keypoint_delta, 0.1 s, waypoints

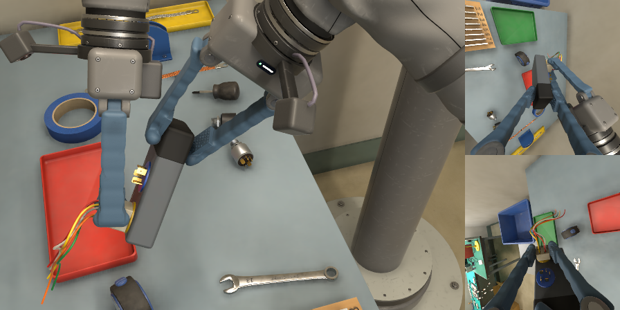R -134 434 320, -9 82 -56, -23 53 81, 27. L -64 384 370, -63 77 0, -77 -63 7, 30. Camera 685, -1 74 67, 100 2 0

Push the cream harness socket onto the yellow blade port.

R502498502490506509497491487 L504501500511508499487489501
